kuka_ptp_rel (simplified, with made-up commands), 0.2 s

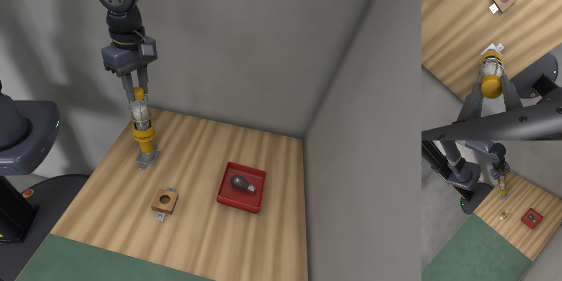R joints 8 23 77 0 80 -148, 498 -62 247, 0 0 -100, -65 -76 0, 30. Torso joints 459. Camera 614 -573 604, 10 69 -72, 99 -7 7

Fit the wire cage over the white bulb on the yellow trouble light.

PTP_REL {A1 0.06, A2 0.03, A3 -0.01, A4 0.10, A5 0.02, A6 23.93}
GRIP(0.0)
